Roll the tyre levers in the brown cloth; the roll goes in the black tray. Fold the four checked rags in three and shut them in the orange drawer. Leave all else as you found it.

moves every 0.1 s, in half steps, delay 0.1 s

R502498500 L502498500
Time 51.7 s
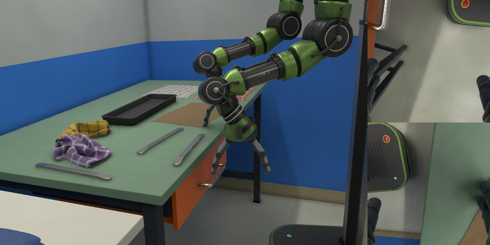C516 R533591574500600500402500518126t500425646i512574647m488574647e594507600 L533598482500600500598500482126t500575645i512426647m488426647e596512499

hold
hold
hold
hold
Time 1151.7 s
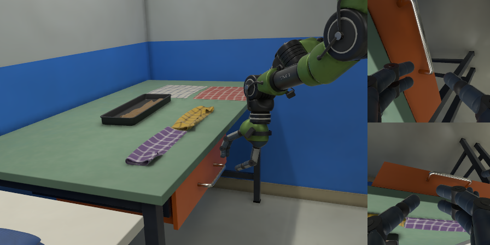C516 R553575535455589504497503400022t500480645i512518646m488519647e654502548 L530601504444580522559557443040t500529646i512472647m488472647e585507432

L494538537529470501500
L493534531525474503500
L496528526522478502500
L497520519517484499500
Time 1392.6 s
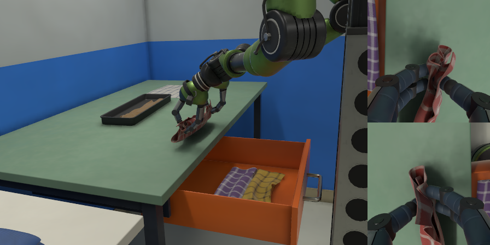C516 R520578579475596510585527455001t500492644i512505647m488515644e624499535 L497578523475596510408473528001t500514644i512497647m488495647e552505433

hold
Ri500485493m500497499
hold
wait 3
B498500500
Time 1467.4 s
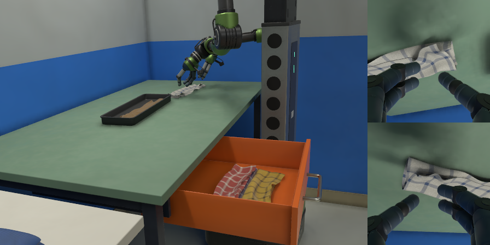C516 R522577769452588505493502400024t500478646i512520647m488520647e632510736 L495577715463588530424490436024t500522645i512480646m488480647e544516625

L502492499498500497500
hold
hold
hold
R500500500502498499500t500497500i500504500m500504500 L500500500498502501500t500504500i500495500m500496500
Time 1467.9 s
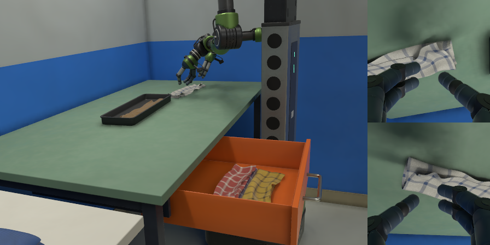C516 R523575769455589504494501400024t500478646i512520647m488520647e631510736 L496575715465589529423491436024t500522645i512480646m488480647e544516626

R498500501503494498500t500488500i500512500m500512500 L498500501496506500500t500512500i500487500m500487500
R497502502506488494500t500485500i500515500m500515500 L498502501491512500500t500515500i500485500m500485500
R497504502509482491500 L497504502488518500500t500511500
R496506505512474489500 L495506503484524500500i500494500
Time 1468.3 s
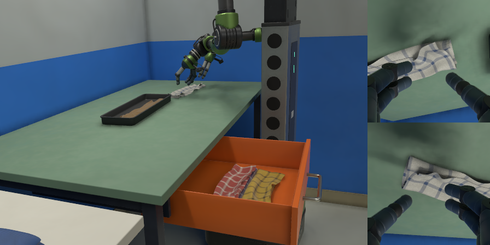C516 R522576769457590504500504400051t500465646i512533647m488533647e630511736 L495575715467590527420488441052t500535645i512467647m488466647e544516626

R496506505515470485500 L493506504481528499500
R496506505515466485500 L493506504480532497500
R495506503515466485500 L493506504480534497500
R495506503515466485500 L493506504480534497500
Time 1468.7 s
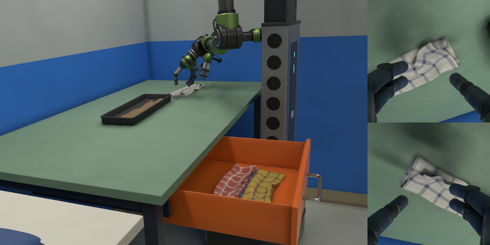C516 R522577770463593504516510402055t500463646i512535647m488535647e629511736 L494577716471593523412484455055t500537645i512465647m488464647e544516627

R493506504512466484500 L493506504481534499500
R493506504512466484500 L493506504483534498500
R493506504512464484500 L493506504482534496500
R495506503510464485500 L493506504484534495500
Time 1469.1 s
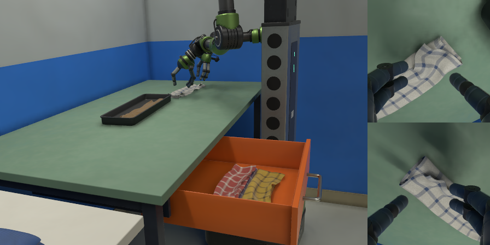C516 R521578771471596504535515408055t500463646i512535647m488535647e627512736 L493578716477596518405482474055t500537645i512465647m488464647e545516628

R495506503509464484500 L493506504484534495500
R495506503507464484500 L495506503484534495500
R493506504507464484500 L495506503484536495500
R493506504507464484500 L493506504485536494500
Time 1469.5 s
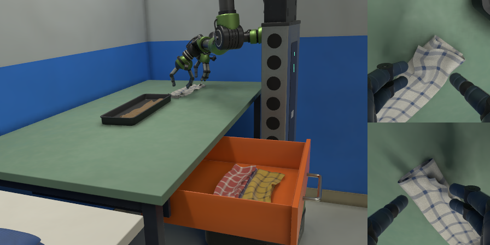C516 R520579771479598504555515418055t500463646i512535647m488535647e624513735 L492579717482598513402483495055t500537645i512465647m488464647e546517629

R494506506507464484500 L493506504485536494500
R493506504506464485500 L494506506486536492500
R495506503506464485500 L494506506486534492500
R497506502504466486500 L494506506489532492500
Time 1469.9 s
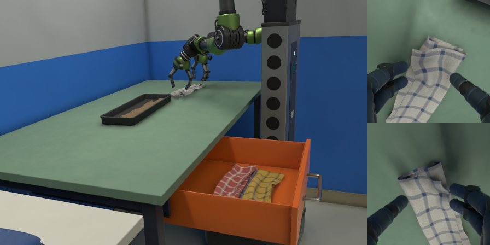C516 R519580772487599504572512431055t500463646i512535647m488535647e621514734 L491580718489599507402487517055t500537645i512465647m488464647e546517631

R497504504502468487500 L495504503490528494500
R497502502501476490500 L497504502493522495500
R498502501501484493500 L497502499495516496500
hold
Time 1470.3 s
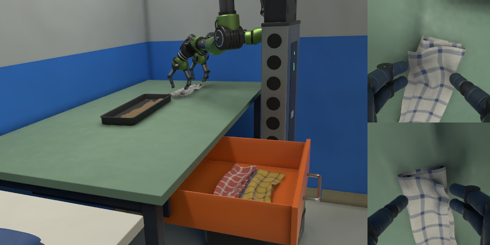C516 R518581773494600504583508445055t500463646i512535647m488535647e618515734 L490581718493600503406493533055t500537645i512465647m488464647e546517633

hold
R502500499500498500500
hold
L502500499
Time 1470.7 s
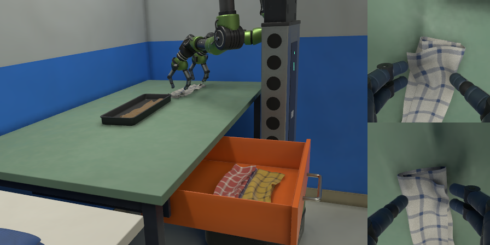C516 R518582773494600504584507447055t500463646i512535647m488535647e617515734 L490581718494600502406493534055t500537645i512465647m488464647e546517633

hold
R501502497t500501500i500499500m500499500 L503502501i500499500m500499500
R502506495 L504508500500502500500
R502516492 L506516503500504500500
R505524488 L509524504500506500500
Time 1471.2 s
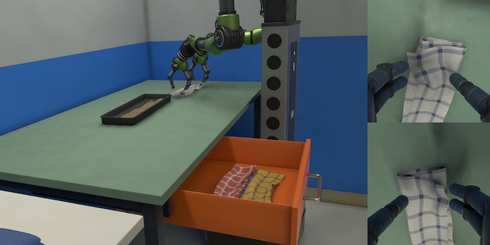C516 R518582772494600504584507447054t500464646i512535647m488535647e617515734 L490582718494600502407493535056t500537645i512464647m488464647e546517633

R505528488 L510528506
R505526488 L509526504500504500500
R504518491 L508518502
hold
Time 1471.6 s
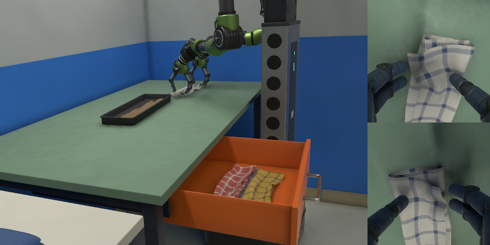C516 R519587771494600504584507447054t500464646i512535647m488535647e618515735 L492586719494600502407494537056t500537645i512464647m488464647e546517633

R503504496
hold
hold
hold
R500502500 L502504499
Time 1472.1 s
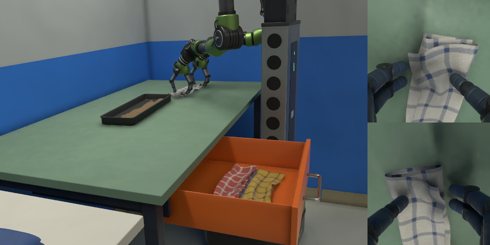C516 R519588770494600504584507447054t500464646i512535647m488535647e618515735 L492587719494600502408494538056t500537645i512464647m488464647e546517633

R500506500 L502508499
R500514500 L502514499
R502518499 L500518500
R502518499 L500518500
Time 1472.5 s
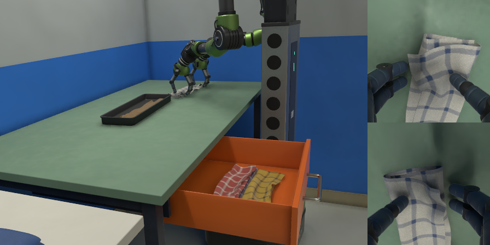C516 R519589770494600504584507447054t500464646i512535647m488535647e617515735 L492589719494600502408494538056t500537645i512464647m488464647e545517634

R502514499 L500516500
hold
R500508500
hold
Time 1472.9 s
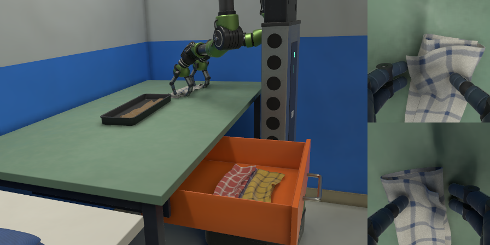C516 R519591770494600504585507447053t500464646i512534647m488534646e617515735 L492590719494600503408494538056t500537645i512464646m488464646e545517634

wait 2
R500506500 Li500499501
hold
R500504500 L502504499i500498501
hold
Lm500499501
hold
